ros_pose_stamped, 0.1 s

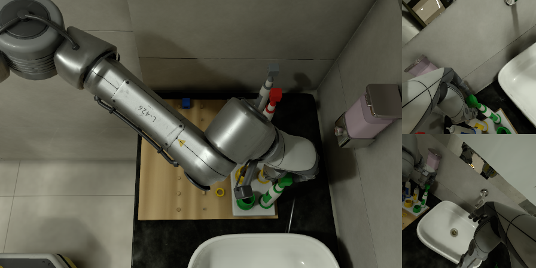R 619 61 388, 0 0 -100, 100 0 0, 104, tips 9 -10 133, 25 112 135, 7 113 135, -11 113 131. L 821 338 236, 6 0 -100, -100 -1 -6, 18, tips 15 -26 134, 17 -75 136, 7 -47 77, -11 -43 69. Camera 622 135 926, 4 39 -92, 100 0 5
right_pose: {position: {x: 0.6191, y: 0.0609, z: 0.3883}, orientation: {x: -0.707, y: -0.707, z: 0.001, w: 0.000}}
right_gripper: {position: 0.1037}
right_thumb: {thumb_x: 0.0088, thumb_y: -0.0099, thumb_z: 0.1331}
right_index: {index_x: 0.0249, index_y: 0.1122, index_z: 0.1349}
right_middle: {middle_x: 0.0065, middle_y: 0.1127, middle_z: 0.1353}
right_ring: {ring_x: -0.0114, ring_y: 0.1131, ring_z: 0.1314}
left_pose: {position: {x: 0.8215, y: 0.3383, z: 0.2359}, orientation: {x: -0.711, y: 0.702, z: -0.021, w: 0.019}}
left_gripper: {position: 0.0184}
left_thumb: {thumb_x: 0.0146, thumb_y: -0.0264, thumb_z: 0.1344}
left_index: {index_x: 0.0169, index_y: -0.0748, index_z: 0.1359}
left_middle: {middle_x: 0.0066, middle_y: -0.0471, middle_z: 0.0766}
left_ring: {ring_x: -0.0106, ring_y: -0.0428, ring_z: 0.0695}

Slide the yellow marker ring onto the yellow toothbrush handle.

right_pose: {position: {x: 0.6189, y: 0.0609, z: 0.3884}, orientation: {x: -0.707, y: -0.707, z: 0.001, w: 0.000}}
left_pose: {position: {x: 0.8216, y: 0.3392, z: 0.2544}, orientation: {x: -0.711, y: 0.702, z: -0.021, w: 0.020}}
left_gripper: {position: 0.0171}
left_thumb: {thumb_x: 0.0147, thumb_y: -0.0263, thumb_z: 0.1344}
left_index: {index_x: 0.0170, index_y: -0.0742, index_z: 0.1358}
left_middle: {middle_x: 0.0068, middle_y: -0.0472, middle_z: 0.0790}
left_ring: {ring_x: -0.0106, ring_y: -0.0431, ring_z: 0.0708}
